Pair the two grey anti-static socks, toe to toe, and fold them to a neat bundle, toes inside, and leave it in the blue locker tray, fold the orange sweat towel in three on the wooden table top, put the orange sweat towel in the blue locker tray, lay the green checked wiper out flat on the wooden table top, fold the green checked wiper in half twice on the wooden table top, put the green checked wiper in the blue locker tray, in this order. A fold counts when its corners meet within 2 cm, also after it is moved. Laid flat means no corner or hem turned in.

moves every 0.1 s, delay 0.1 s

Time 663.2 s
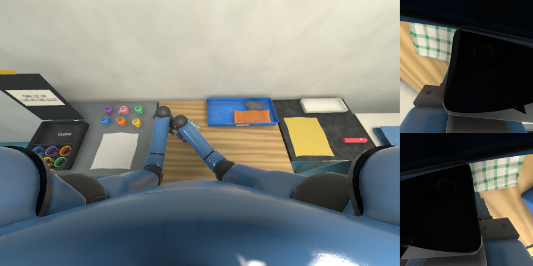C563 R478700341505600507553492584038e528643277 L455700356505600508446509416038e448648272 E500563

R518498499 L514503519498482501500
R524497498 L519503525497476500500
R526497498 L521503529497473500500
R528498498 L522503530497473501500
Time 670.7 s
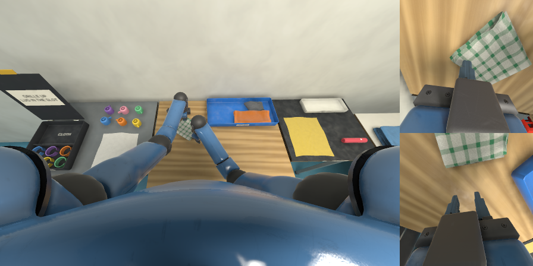C563 R501698340504600507553492584038e541648268 L472706382500600505507505400000e457631303 E500563

R500500500 L499516505500500500523
L499511505
L500504506
L500503505
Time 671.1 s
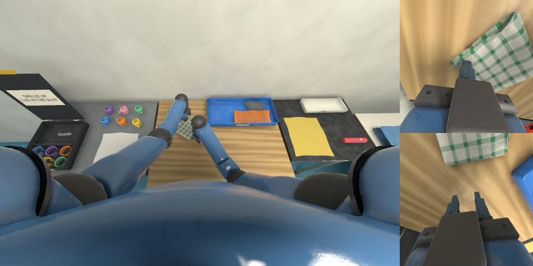C563 R501698340505600507553492584038e541648269 L472711385500600505507505400000e458626308 E500563

L499502506
L499503504499500500500
L499503501498500500500
L499503499497500500500
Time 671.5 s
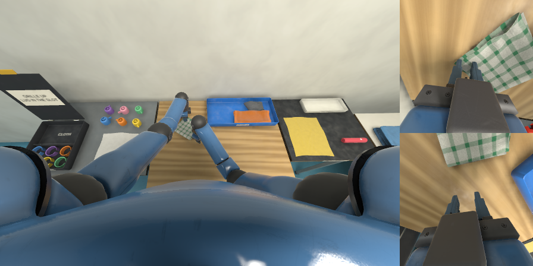C563 R501698340505600507553492584038e541648269 L472711387500600503507503400023e459622312 E500563

L499504499497500500500
hold
hold
hold
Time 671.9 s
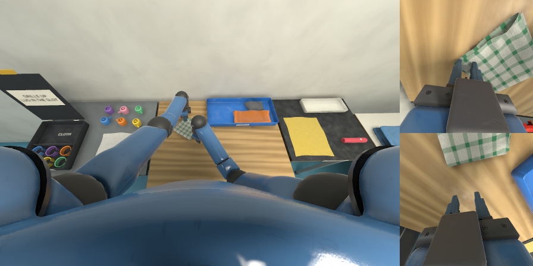C563 R501698340505600507553492584038e541648269 L472711387500600501507501400023e459618316 E500563

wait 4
R499500501
hold
hold
hold
L499503500499500500505
L499503501
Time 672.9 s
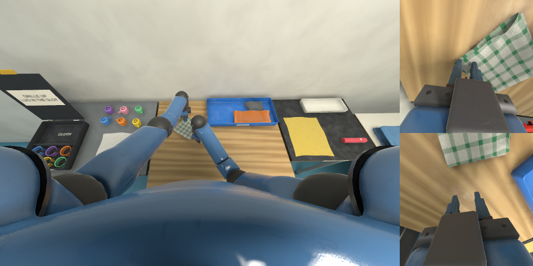C563 R501698340505600507553491584038e541648269 L472711388500600501507501400023e459617317 E500563

L499503501
L499503500500501500496
L499503498
hold
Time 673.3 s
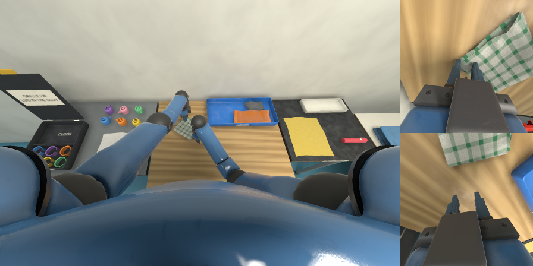C563 R501698340505600507553492584038e541648269 L472711388500600500507500400028e459615318 E500563

L500503496
L500503495
hold
hold
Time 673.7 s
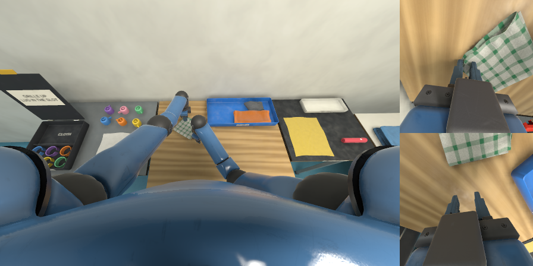C563 R501698340505600507553492584038e541648269 L472711387500600501506501400019e459618316 E500563

hold
hold
hold
L500491497
L499478496500500499519
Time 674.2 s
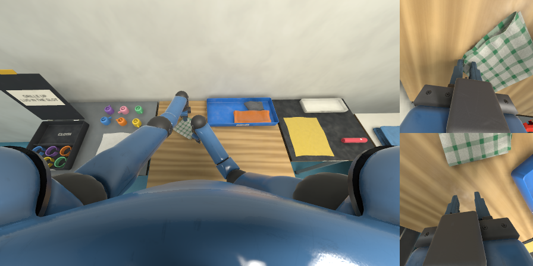C563 R501698340505600507553492584038e541648269 L472710387500600500506500400019e459618316 E500563

R496501500 L495475490501505499500
R491501500 L490479481502510499500
R486501501 L484487469504516498500
R482502502 L479494461505521498500
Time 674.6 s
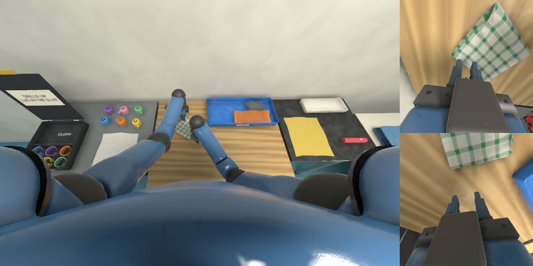C563 R497699340505600507553492584038e539647270 L468700379502600504492504400037e454635298 E500563

R473504507 L475499460504525499500
R465506512 L473501464503528500500
R466505513 L476503472501525501500
R473503511500499500500 L482504480500519501500
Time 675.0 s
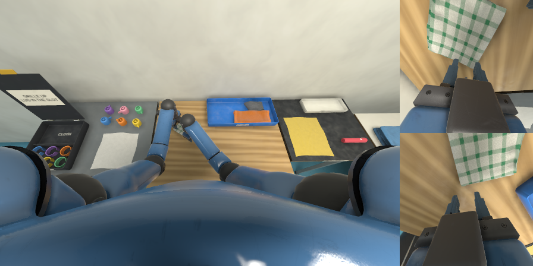C563 R484701345505600507553491584038e531643278 L458701364505600508456509411038e449645280 E500563

R484501507 L490502489500511501500
hold
R500500500500500501500
hold
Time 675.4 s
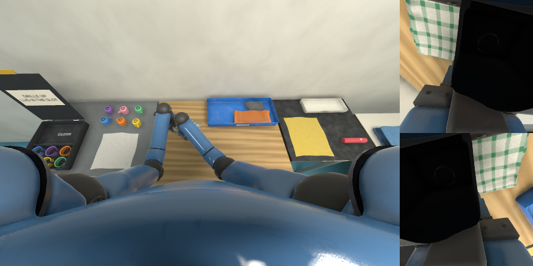C563 R479701346505600507552492585038e527641280 L455701361505600507447509416038e448646277 E500563

R501501500 L500501500
R503509503500499500500 L500509502500499500500
R505520507500498500500 L502519505500498500500
R505524506500498500500 L503523505500498500500
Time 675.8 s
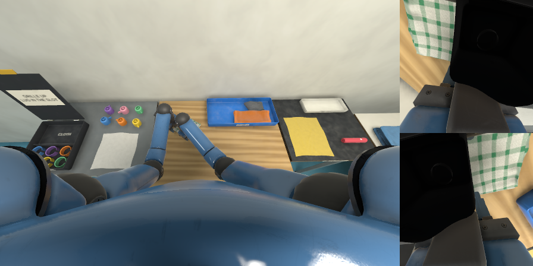C563 R481706348504600507551492586038e528641281 L455706363505600507448509415038e448646279 E500563

R503522503 L502522503
R501513501 L501514501
R500504500
R500503500500500500462 L499503500500500500462
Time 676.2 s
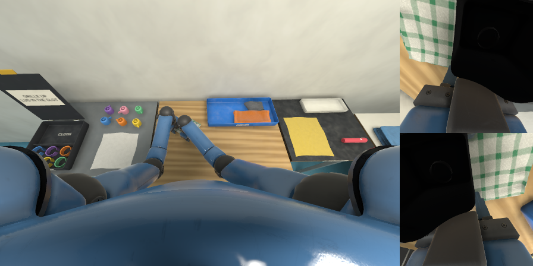C563 R481711349504600507550492586038e527640283 L456711364504600508449509414038e448645280 E500563

hold
hold
hold
hold
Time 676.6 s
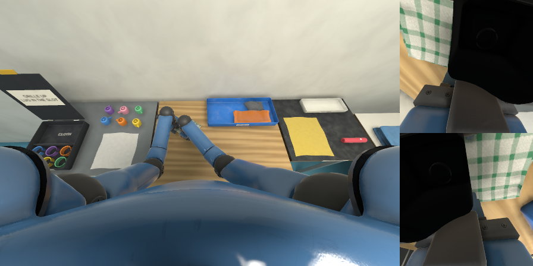C563 R481711349504600507550492586011e527640283 L456711364505600508449509414024e448645280 E500563

hold
hold
R502504499 L500504499
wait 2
R503491502 L501491502
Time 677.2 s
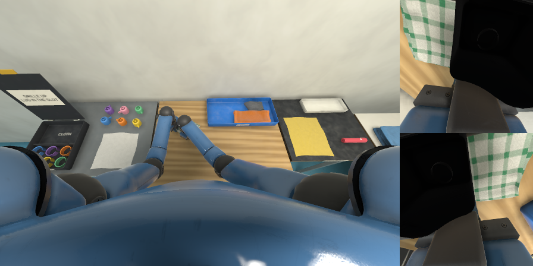C563 R481711349504600508550492586008e527640283 L456711364505600508449509414009e448645280 E500563

R506477504 L504477504
R510467506500500499500 L508465506
R516460508501498499500 L513459503501498500500
R525461507501490499500 L522460497502490499500
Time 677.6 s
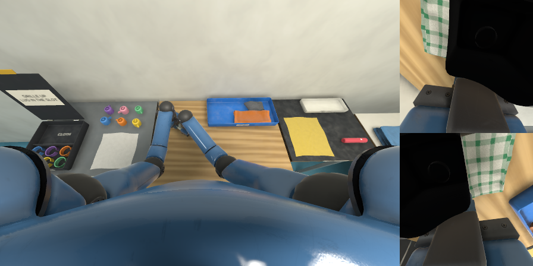C563 R485697351504600508549491587003e530641282 L459697365505600508450509414008e450645280 E500563

R534466505502482499500 L530466491503482499500
R540472505503479499500 L535471486503479499500
R542475505503479499500 L537475484502479499500
R541477504503480499500 L536477484502480499500
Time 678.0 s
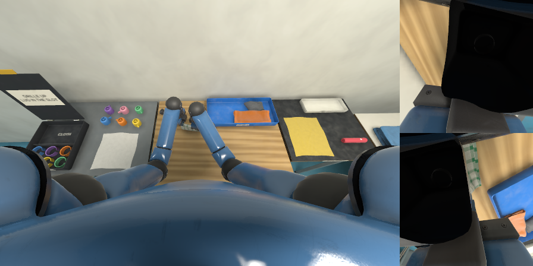C563 R502684354502599513522487597003e537644279 L474684360503599514478514403008e454646277 E500563

R539479504503482499500 L533479485503482499500
R532483503503485499500 L527483487502485499500
R523487502502488499500 L519487491501489499500
R512493501 L510493496501494499500
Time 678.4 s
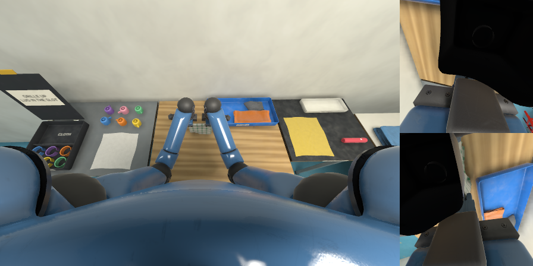C563 R515677356499599517499483599003e543646276 L486676355500598518501518402008e458646275 E500563

R504498501500498499500 L502498499500498500500
hold
hold
hold
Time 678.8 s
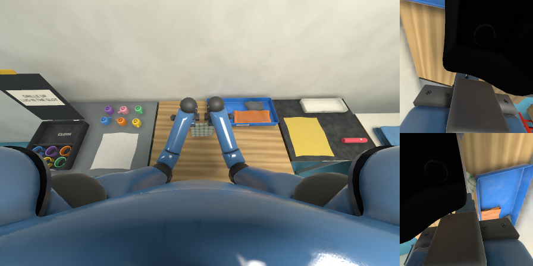C563 R517676356499599517497483599003e544646276 L487676354500598518503518402008e459646275 E500563

B500499500
B500492500
B500479500
R502500500 B500466500
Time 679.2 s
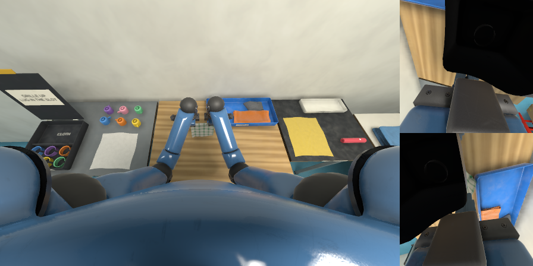C563 R518676356500599517497483598003e546646276 L488676354501598518503518402008e461646275 E500563

B500456500
B500451500
B499451500
B499455500
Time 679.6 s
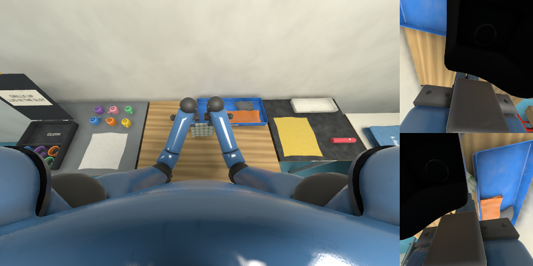C563 R516676356499599517497483599003e542646276 L486676354500598518502518402008e457646275 E500563

B500463500
B500475500
B500489500
hold
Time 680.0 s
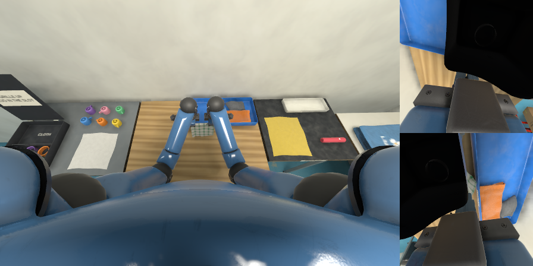C563 R516676356499599517497483598003e541646276 L486676354500598518502518402008e456646275 E500563

hold
hold
hold
hold
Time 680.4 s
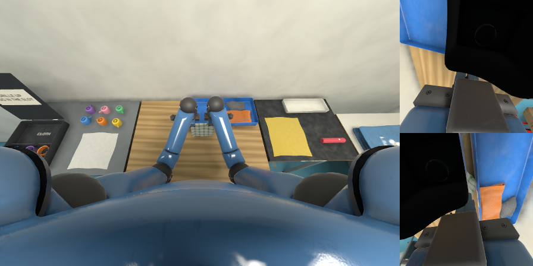C563 R517676356500599517497483598003e545646276 L488676354500598518503518402008e460646275 E500563

L502499500 B500500500
L501500500500500500500
L498500500
R498499500
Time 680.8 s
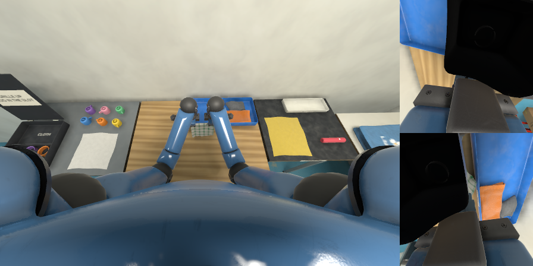C563 R517676356499599517497483599003e543646276 L487676354500598518503518402008e458646275 E500563

hold
hold
hold
hold
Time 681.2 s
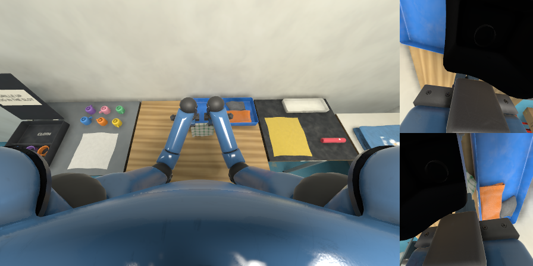C563 R516676356499599517497483599003e543646276 L487676354500598518503518402008e458646275 E500563

hold
R501500513 L500500513
R502501527 L502500528
R503504539 L503504539
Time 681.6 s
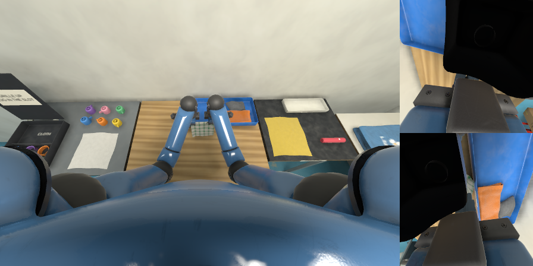C563 R517676362499599517497483599003e543644281 L488676361500598518503518402008e460644280 E500563

R503509547500499500500 L502509546
R501515547 L501515547
R500521544 L500521545
R499524540502500500500 L499524541502500500500
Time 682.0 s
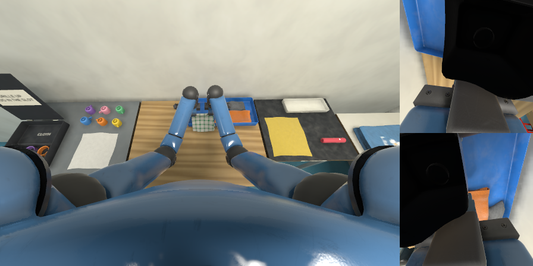C563 R517683381499599516496484599003e540636295 L488683380500599517503517401008e463636294 E500563

R499525538 L499525537503500500500
R499526536503500500500 L499526535504500500500
R499525533505500500500 L500525534506500500500
R499523529506500500500 L500523529507500500500
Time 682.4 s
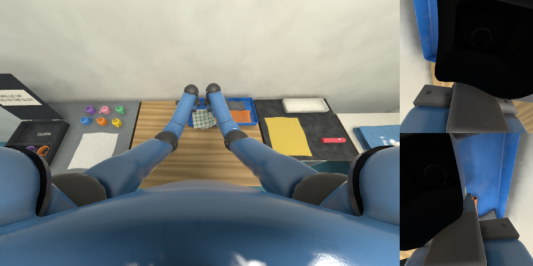C563 R517694397499598520496480598003e538626309 L488694396500598522503522402008e465626307 E500563

R499521525506500500500 L500521525508500500500
R499518522508500500500 L500518522511500500500
R499516520513500501500 L500515520515500500500
R499514518516500501500 L500514518518500500500
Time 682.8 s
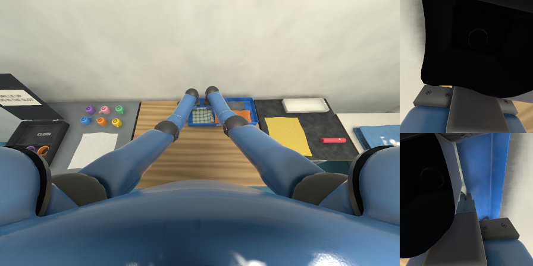C563 R516703407499595532497468595003e536616317 L487702406499593537503537407008e466621311 E500563

R499513515515500500525 L500513515517500500520
R499509510511500500500 L500509511512500500500
R499504505 L500504505506500500500
hold
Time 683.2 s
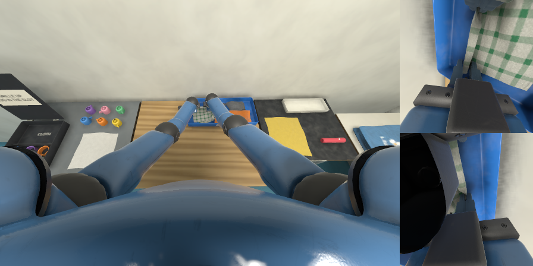C563 R516707412499589546497454589003e535616317 L487706411499585553503553415028e466622311 E500563

hold
hold
hold
hold
hold
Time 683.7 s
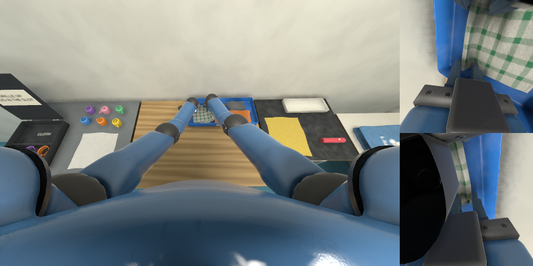C563 R516707412499589546497454589028e535616317 L487706411499585553503553415028e466622310 E500563

hold
hold
R500500499
hold
R500500499
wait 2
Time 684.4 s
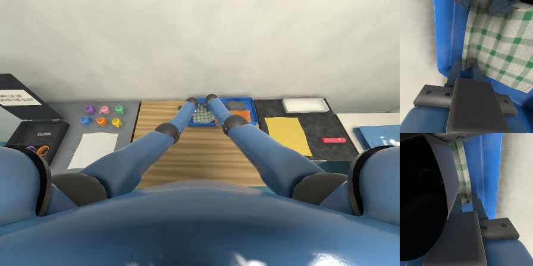C563 R516707412499589546497454589028e535617317 L487706411499585553503553415028e466622310 E500563

hold
R498490505502500500500 L498490505498500500500
R497479508 L496479508494500500500
R498469501491500500500 L497469502487500500500
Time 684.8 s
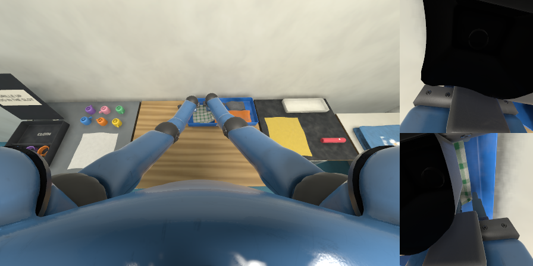C563 R515703413499588548497452588028e536619314 L486702412499587550503550413028e466620312 E500563

R500464491481499500540 L498465490481500500540
R504466481481499500540 L495467480483500499540
R509474472485500499540 L490474471487500500540
R512480466490500499540 L486481465491500500540
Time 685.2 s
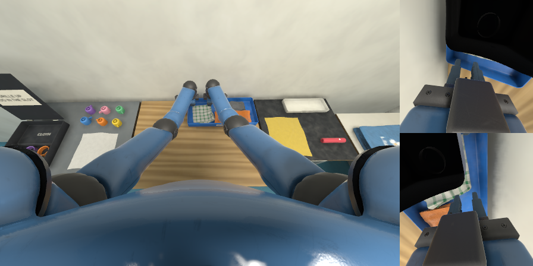C563 R517690407499596526496474596030e536617316 L485690406500595530503530405028e465619313 E500563

R515486462495500500533 L483486462495500500535
R518491458 L480491458
R519492456 L479492456499500500500
R519492455500501500500 L478493455
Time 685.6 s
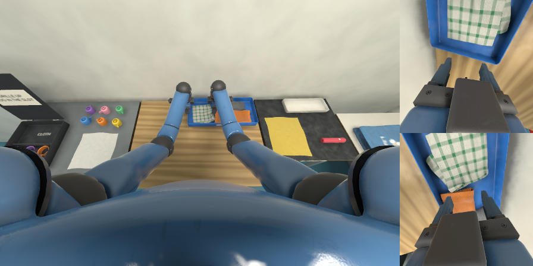C563 R524684389499598521496479598070e543635299 L476683387500597524503524403068e458636296 E500563

R519492454 L477493454499500500500
R520492454 L476493453
R520492454 L477492453499500501500
R520492454 L478492454
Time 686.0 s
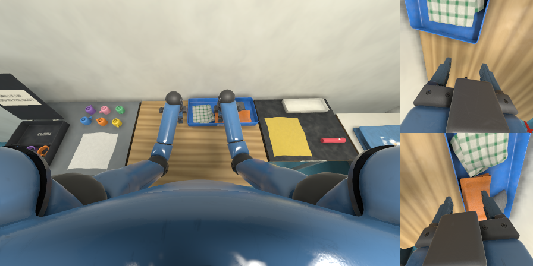C563 R532680371499598521497479598070e547643285 L468680369501597523502523403070e454644282 E500563

R520492454 L477492454499500500500
R520492454 L477493454498500500500
R519492455 L477493454
R518493459 L479493458
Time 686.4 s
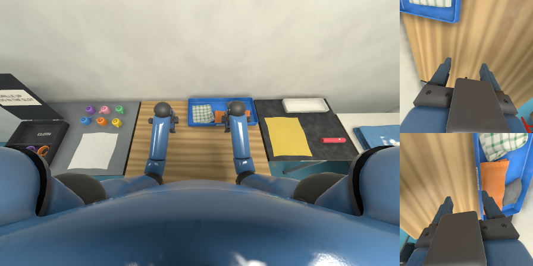C563 R542676349499598521497479598070e552650264 L457676347501598522502522402070e448650261 E500563

R515494467 L483494466
R510496477 L488496477
R505498489 L494499489
hold
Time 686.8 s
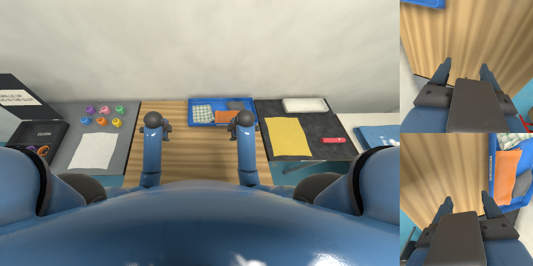C563 R546674339499598521497479598070e554651255 L452674337500598522502522402070e447651252 E500563

L500500501
hold
hold
hold
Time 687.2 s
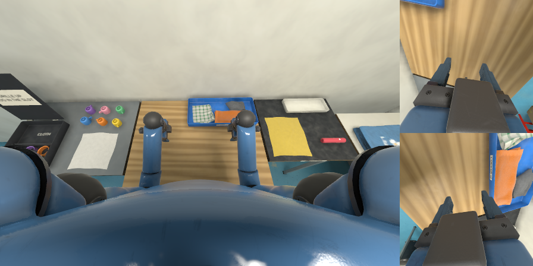C563 R546674338499598520497480598070e554651255 L452674336500598521502521402070e447651252 E500563

L499499499
L499499499
hold
hold
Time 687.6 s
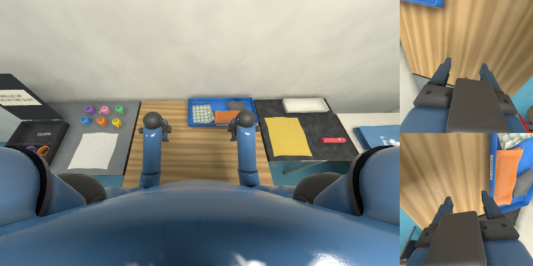C563 R546674338499598520497480598070e554651255 L452674336500598521502521402070e447651252 E500563

hold
R493505510498501500500 L509505511498501500500
R486510521497500500500 L519510523497501500500
R481514530496500500500 L526514533496500500500
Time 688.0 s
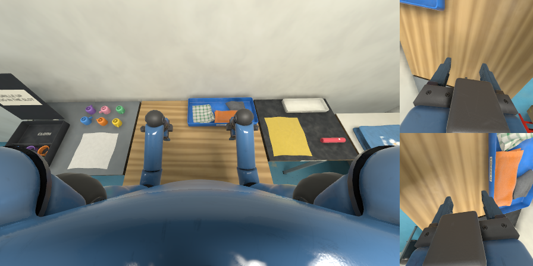C563 R543676343499598518497482598070e553651261 L456676342500598519501519402070e448651258 E500563

R478517535495500500500 L530516538495500500500
R476517537495500500500 L532516540494500500500
R476516536495500500500 L532516540495500500500
R476516535495500500500 L533516539495500499500
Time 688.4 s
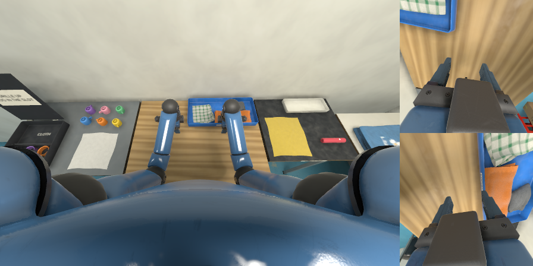C563 R533684358500600510498490599070e548646277 L469684358500599511501511401070e453646276 E500563

R475516535495500500500 L533515538495500499500
R476516534496500500500 L531515538496500500500
R478515533496500501500 L529515537496500500500
R482512528496500501500 L525512531496500499500
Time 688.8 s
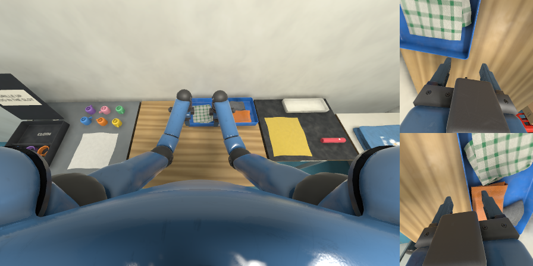C563 R523691373500600502498498600070e542637295 L483691375500600503502503400070e461635297 E500563

R486509521498500500500 L519509523497500499500
R491505511499500500500 L511505513
hold
hold
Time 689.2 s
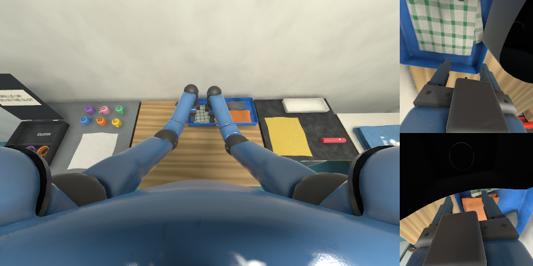C563 R518694379500600499498501600070e539631302 L488694382500600500502500400070e464627305 E500563

hold
hold
hold
R500500501 L500500501
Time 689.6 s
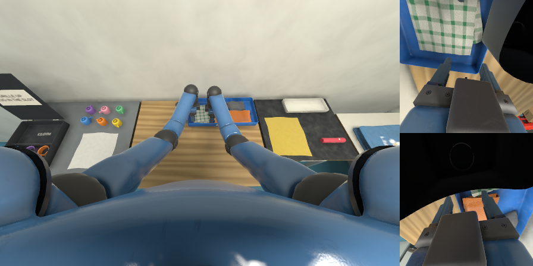C563 R518694379500600499498501600070e539631302 L488693382501600500502500400070e464627305 E500563

R501500501 L500500501
L500500501
R500499500
hold
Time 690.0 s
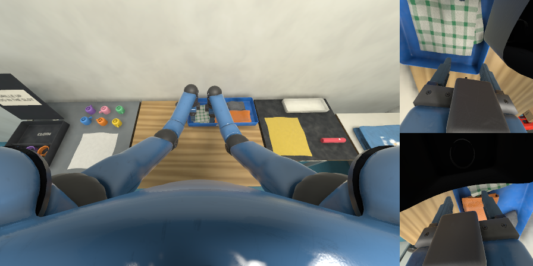C563 R519694379500600499498501600070e539631303 L488694382501600500502500400070e464627306 E500563

hold
R495503492500492500500 L489495506
R489507483500483500500 L478490512
R484509477500477500500 L470486517
R483511476500474500500 L467485519
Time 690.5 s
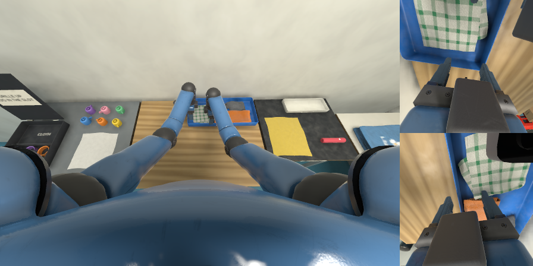C563 R515696375500600499481501598070e538635297 L481691386501600500502500400070e461625309 E500563

R488517481500480500500 L474488515
R493522489500489500500 L485494508
R497523495 L494497504
R500522498500499501500
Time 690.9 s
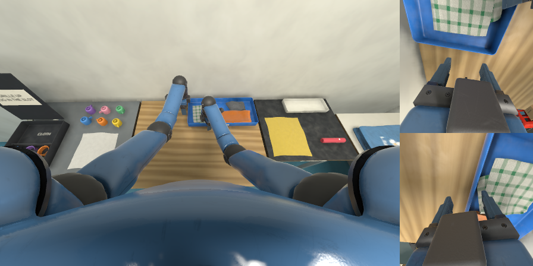C563 R511704368501600499457501590070e538637293 L472687391501600500502500400070e458622313 E500563

R501517500
R500512500
R500506500
R500504499
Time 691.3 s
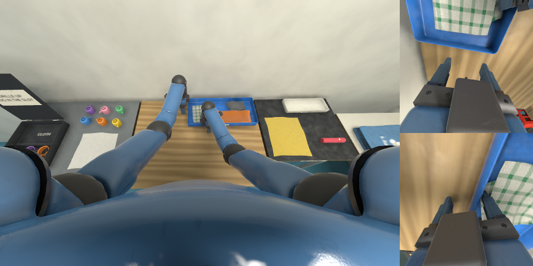C563 R511710368499600500456500590070e537637294 L472686392501600500502500400070e458622313 E500563

hold
hold
R498502499499501499500
R496501500499503499500
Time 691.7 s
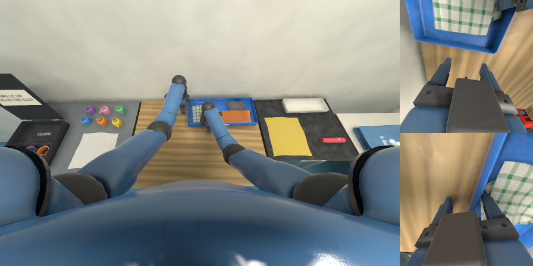C563 R510710368499600501457499590070e537637294 L472686392501600500502500400070e458622313 E500563

R494501501499504500500
R493501501499504500500 L500500500
R492501502499504500500
R492501503499505500500
